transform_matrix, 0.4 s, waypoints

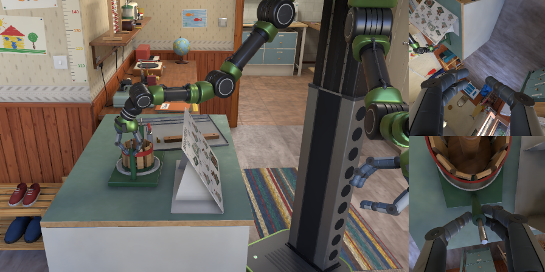R 739 -261 152, -9 3 -100, -86 51 9, 14, tips 0 -16 145, 12 16 146, -12 13 147. L 574 635 395, 38 -66 -64, 30 75 -59, 30, tips 0 24 145, 12 -23 147, -12 -23 147. Base. Camera 1192 1013 790, -49 -78 -39, -85 52 2
right matrix: -0.511 -0.856 -0.085 0.739 -0.860 0.510 0.034 -0.261 0.014 0.090 -0.996 0.152; gripper: 0.014; thumb: 0.000 -0.016 0.145; index: 0.012 0.016 0.146; middle: -0.012 0.013 0.147
left matrix: -0.873 0.304 0.382 0.574 -0.030 0.747 -0.664 0.635 -0.487 -0.591 -0.642 0.395; gripper: 0.030; thumb: 0.000 0.024 0.145; index: 0.012 -0.023 0.147; middle: -0.012 -0.023 0.147
base: 0.000 0.000 0.000

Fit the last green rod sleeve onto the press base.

right matrix: -0.511 -0.855 -0.086 0.738 -0.859 0.510 0.035 -0.262 0.014 0.091 -0.996 0.188; gripper: 0.056; thumb: 0.000 -0.038 0.146; index: 0.012 0.038 0.146; middle: -0.012 0.037 0.147
left matrix: -0.873 0.304 0.382 0.575 -0.031 0.746 -0.665 0.635 -0.487 -0.592 -0.642 0.394; index: 0.012 -0.023 0.146; middle: -0.012 -0.022 0.146
